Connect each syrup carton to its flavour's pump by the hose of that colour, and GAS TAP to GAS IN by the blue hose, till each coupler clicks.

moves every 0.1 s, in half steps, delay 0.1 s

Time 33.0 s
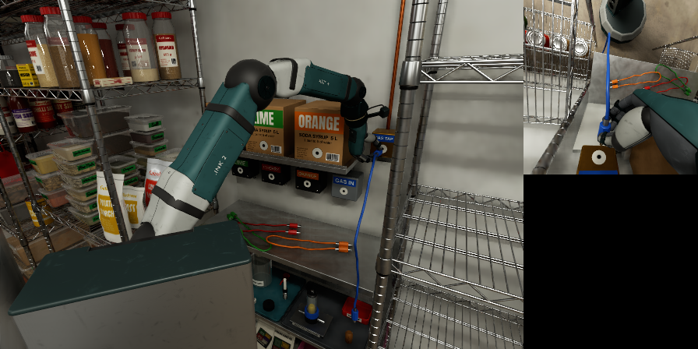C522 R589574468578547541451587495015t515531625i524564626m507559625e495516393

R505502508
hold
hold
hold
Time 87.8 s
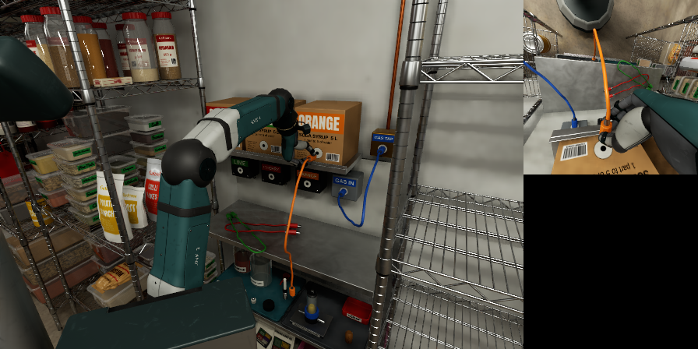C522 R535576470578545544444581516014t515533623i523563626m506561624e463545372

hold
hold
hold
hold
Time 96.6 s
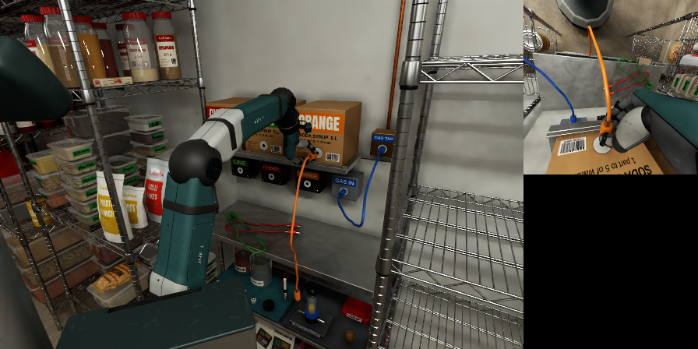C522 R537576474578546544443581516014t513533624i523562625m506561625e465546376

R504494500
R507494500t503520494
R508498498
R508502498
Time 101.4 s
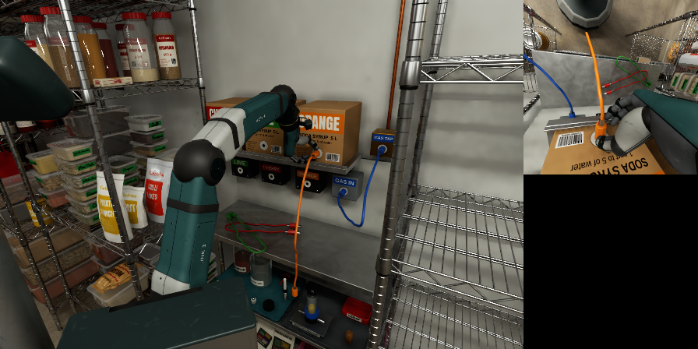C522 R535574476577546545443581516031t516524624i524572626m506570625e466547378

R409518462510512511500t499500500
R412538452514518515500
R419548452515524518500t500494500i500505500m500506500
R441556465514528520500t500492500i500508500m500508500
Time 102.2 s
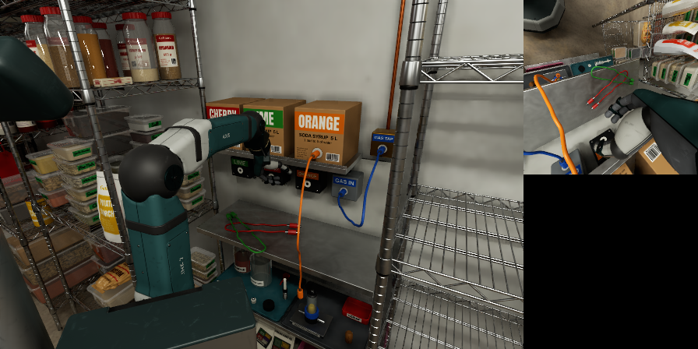C522 R512590462578555531438562548046t515517624i524578626m506578625e452542356

R487558490514532520500
R489558491511532521500
R488556488511530521500
R490556489511530521500
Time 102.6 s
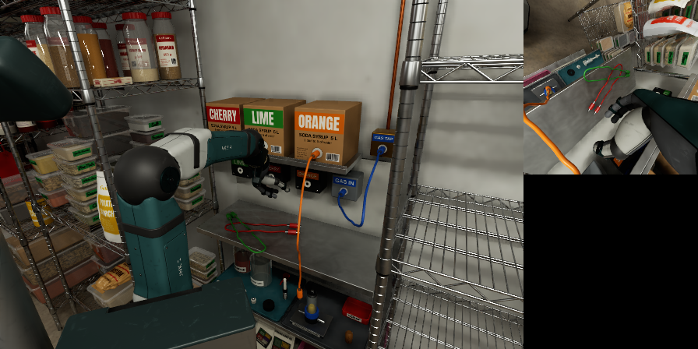C522 R509603460575564518443548567047t515516624i524578626m506578625e451542354

R490556489513532522500
R490558489513532522500
R490562489511530521500
R490566489511530521500
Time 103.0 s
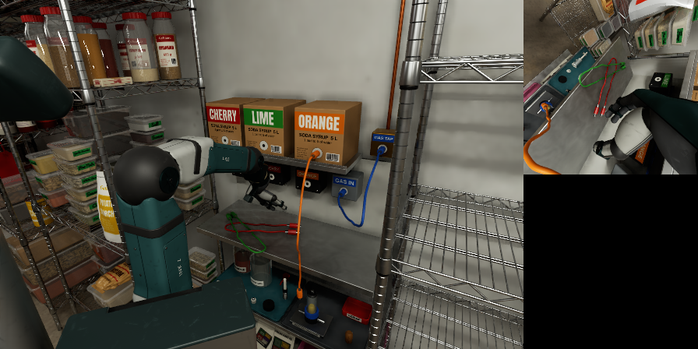C522 R507615457568573508454534582047t515516624i524578626m506578625e451542353

R492572490511530521500
R492574490511532521500
R491574488513532522500
R491576488514530520500
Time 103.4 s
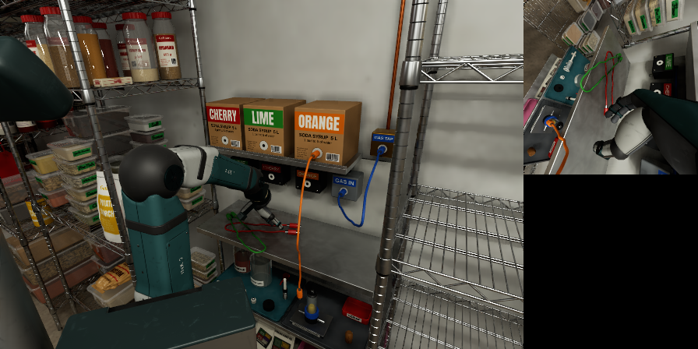C522 R505630454557582500469521593047t515516624i524578626m506578625e452542356

R491578488514530520500
R492578486514530520500
R495582485515530518500
R498592487517526515500
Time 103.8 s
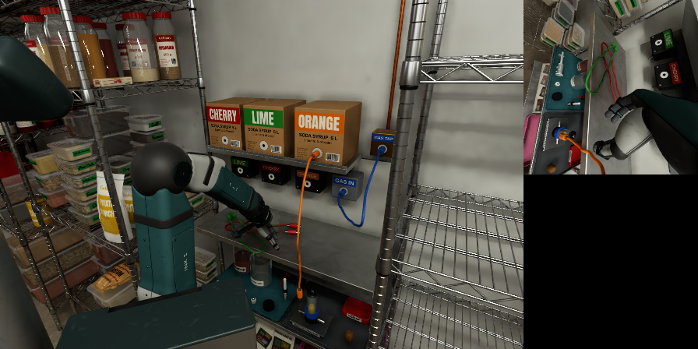C522 R503646451545590498489508599047t515516624i524578626m506578625e455543360

R503602488516524512500
R508608491515518506500
R512608491514514504500
R511600493513512501500
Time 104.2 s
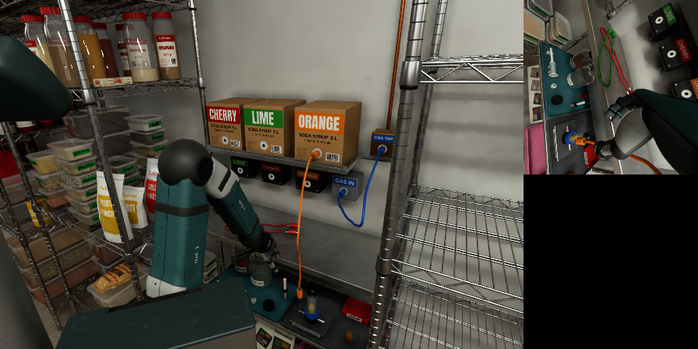C522 R504668449538593501504497600047t515516624i524578626m506578625e462545373

R510584492512510500500
R506548494
R502518497
hold
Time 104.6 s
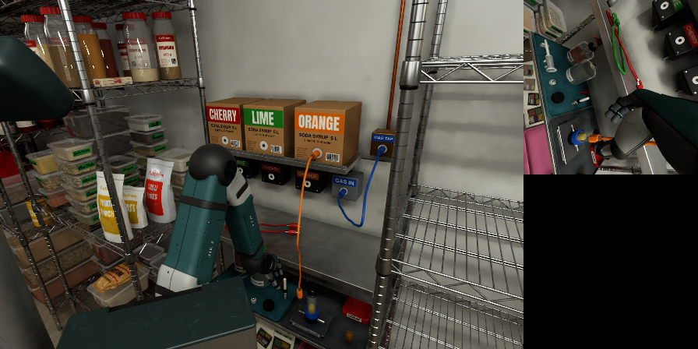C522 R506682448537593505510491599047t515516624i524578626m506578625e471552388

hold
R508532502504502498500t500494500i500505500m500506500
R518566506509502493500t500490500i500510500m500510500
R526592511512504491500
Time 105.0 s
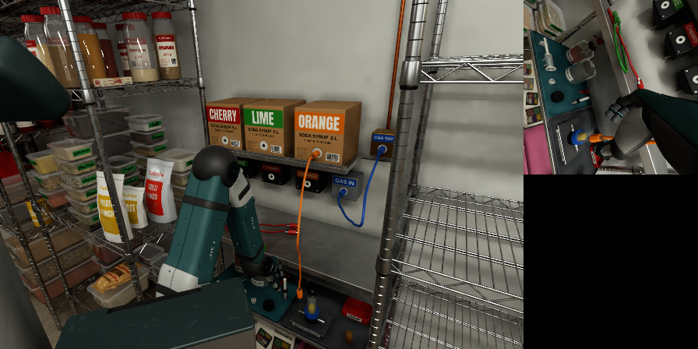C522 R507686448538592506511489599052t515514624i524580626m506581625e472554391

R533592515514506492500t500497500i500502500m500502500
R546574520513508494500t500501500
R560550524509510493500t500506500i500496500m500495500
R562526513505510496500i500496500m500495500
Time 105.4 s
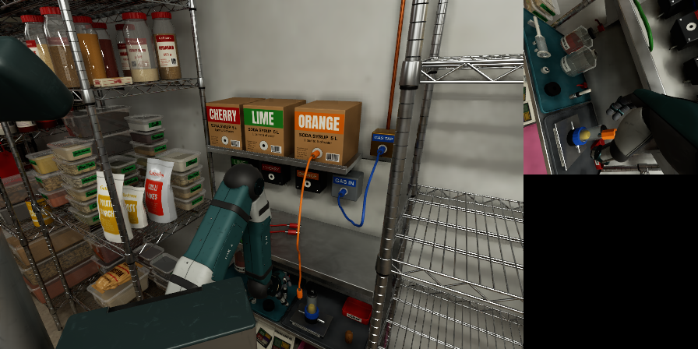C522 R517703453544589512515479597060t515509624i524585626m506585625e487573409

R551510500504510498500i500496500
R528502496t500504500i499498500
R511500497t500499500
Rt500506500i499497500m500497500
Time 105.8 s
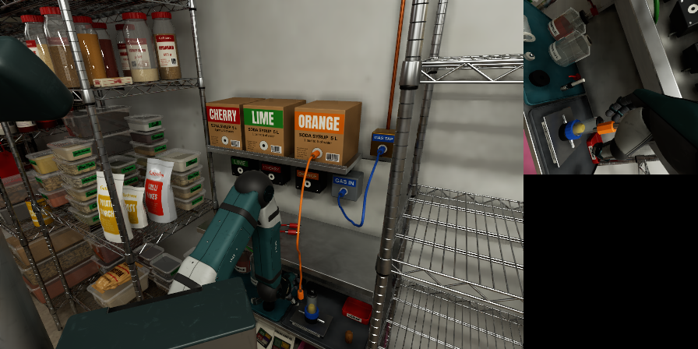C522 R523705453545588512519478596052t515514624i524581626m506581625e491576409

Rt500504500i500495500m500495500
Rm500495500
R500500500t500504500i501495500m500495500
Ri500494500m500495500
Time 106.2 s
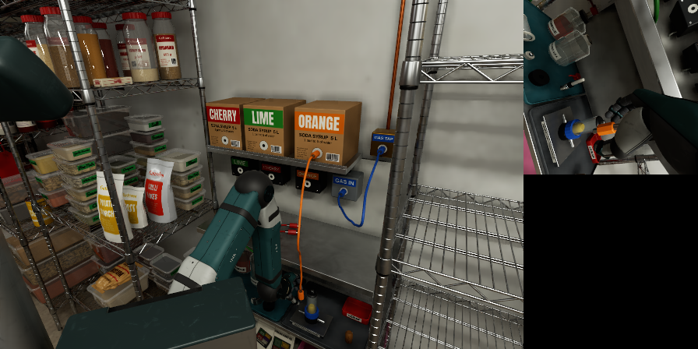C522 R524705453546588512519478596044t515518624i524577626m506576625e491576409

Rt500504500i500494500m500495500
Rt500504500i500494500m500495500
Rt500504500i500494500m500495500
Rt500504500i500493500m500495500
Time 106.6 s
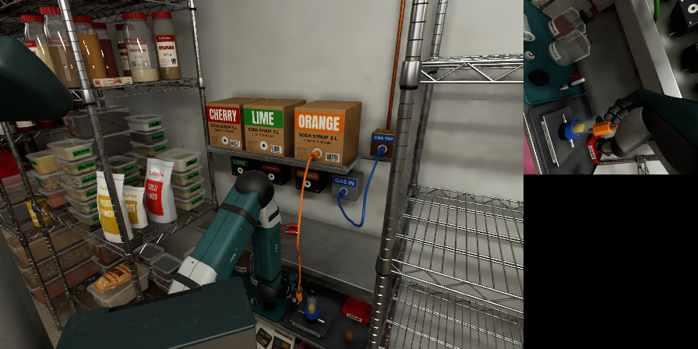C522 R524705453546588512519478596033t515522624i524570626m506570625e491576409

Rt500504500i500493500m500495500
Rt500504500i500493500m500495500
Rt500504500i500493500m500495500
Rt500505500i500493500m500495500
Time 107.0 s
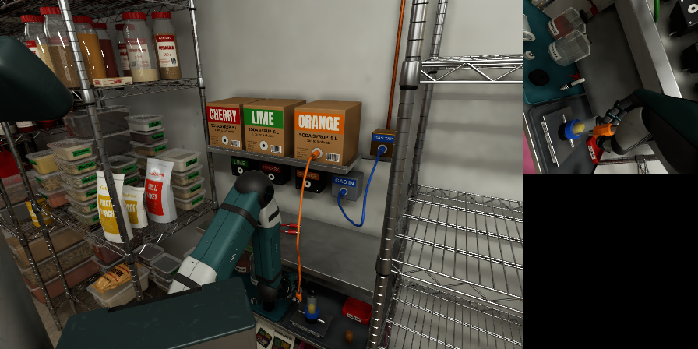C522 R524705453546588512519478596021t516526624i524561626m506564625e491576409

Rt499505500i500493499m500495500
Rt499500500i500498499m500497500
Rt500507498i499496498m500497498
Rt502514496i498494498m500495497
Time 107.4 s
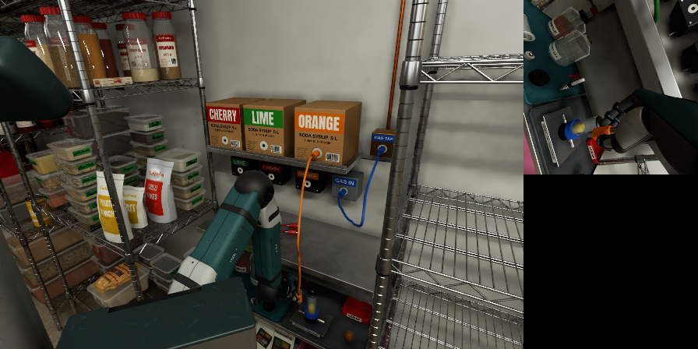C522 R524705453546588512519478596016t515527625i524557625m506560626e491576409

Rt502520494i498492497m500494496
Ri498491497
Ri498490497m500492497
hold
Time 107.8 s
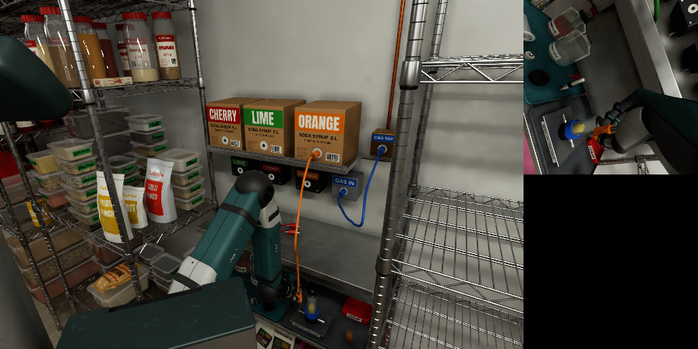C522 R524705453546588512519478596014t515530624i524556626m506561625e491576409

hold
hold
hold
R507494465502500489500t502520494i498490496
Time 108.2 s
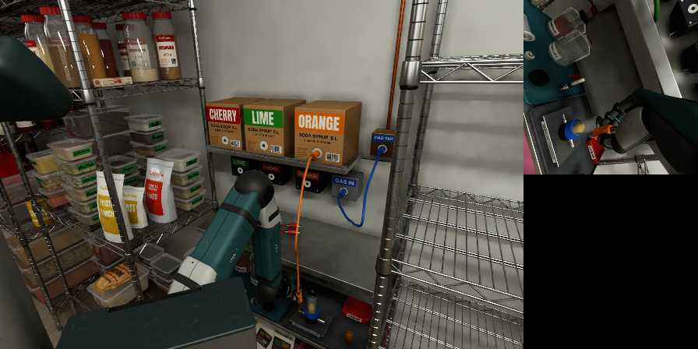C522 R524705453546588512519478596014t515529624i524556626m506560625e491576409

R513488431503500476500t503521493i498489495m499491496
R521484417503500467500
R527482423504502463500
R536478440505502461500t503521493i497490496
